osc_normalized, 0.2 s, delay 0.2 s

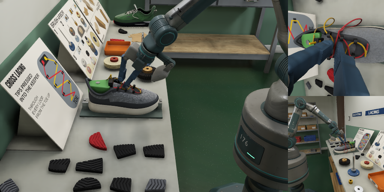R 594 -230 972, 42 -31 -85, -69 51 -52, 8. Base. Camera 849 650 1502, -29 -79 -54, -94 34 2

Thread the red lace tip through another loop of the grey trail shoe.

[0.007, 0.004, -0.001, -0.108, 0.159, -0.058, 0.80, 0.000, 0.000, 0.000]
